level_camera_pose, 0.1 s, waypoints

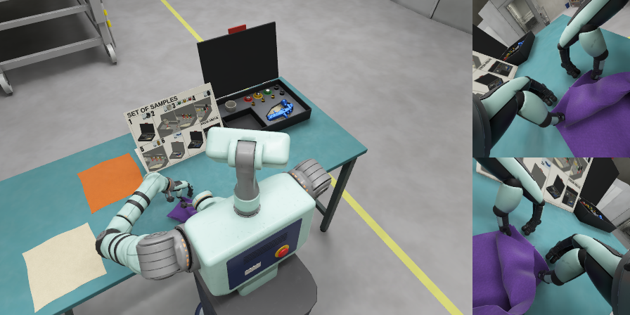R -138 1166 767, -18 98 6, 22 -2 97, 25, tips 13 20 104, 18 58 105, 4 58 106. L -217 1164 805, 15 98 -11, -65 2 -76, 25, tips 13 -21 105, 18 -58 106, 4 -58 105. Base. Camera 1180, 0 75 66, 100 0 0
R465791442482598506522498597025t500500500i500500500m500500500 L446791451515598489435502424025t500500500i500500500m500500500 B500500500

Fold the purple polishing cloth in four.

R466792442482598506522498597020t501505499i500498499m500498499 L446792451516598489436502423020t500495499i500504499 B500499500
